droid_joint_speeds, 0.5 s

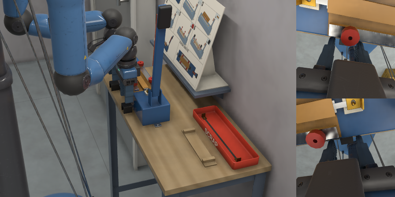R joints -36 -9 104 0 -95 45, 321 -40 64, 0 0 -100, -16 -99 0, 42. L joints -19 -11 106 0 -94 9, 349 122 64, 0 0 -100, -17 -99 0, 42. Torso joints 819. Base. Camera -326 -1362 974, 41 74 -53, 88 -48 0

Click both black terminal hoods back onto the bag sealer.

[0.00, 0.00, -0.24, 0.00, 0.23, 0.00, 0.56, -0.01, 0.01, -0.24, 0.00, 0.23, 0.03, 0.56, 0.000, 0.000, 0.000, 0.000]
